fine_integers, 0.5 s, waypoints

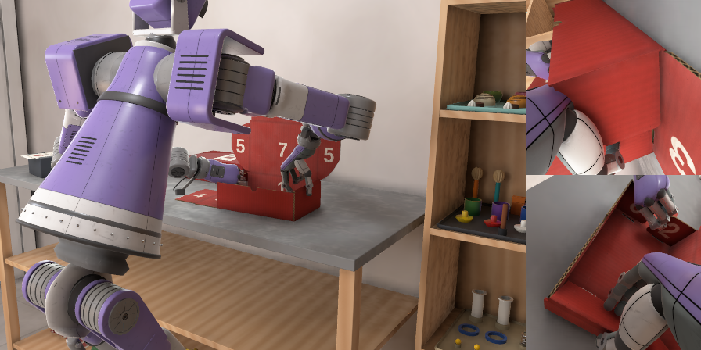R 522 -88 61, 1 -32 -95, -4 95 -32, 28, tips 15 21 124, 23 62 124, 6 65 124, -10 41 61. L 540 141 53, 92 13 -37, -14 99 0, 0, tips 18 -38 107, 19 -51 109, 7 -45 62, -11 -43 56. Base. Camera -741 -844 433, 80 56 -21, 58 -82 1
52225,-8784,6124,686,-31000,5023,2780,1460,2082,12412,2277,6226,12377,593,6498,12395,-1000,4128,6140,54030,14131,5288,-1371,19498,886,0,1766,-3797,10684,1902,-5127,10894,672,-4532,6242,-1073,-4262,5571,0,0,0

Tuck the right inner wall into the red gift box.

52358,-8844,5026,697,-30998,4994,719,1555,3253,12198,2275,6134,12430,603,6418,12413,-999,4244,5724,54020,14291,4427,-1385,19168,940,0,2150,-6063,9004,2494,-2829,8802,671,-4455,6292,-1075,-4264,5563,1,10,2
